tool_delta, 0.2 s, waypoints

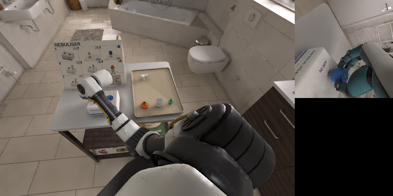R -306 583 469, -5 90 44, -99 0 -13, 25, tips 15 25 124, 24 65 125, 6 66 125, -10 42 56, -22 42 51. Base. Head -47 52. Camera 700, 0 79 61, 100 0 0

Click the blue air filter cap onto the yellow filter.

R503500505500500500485t503531489i497483494m499484493r500500500l500500500 B500500500
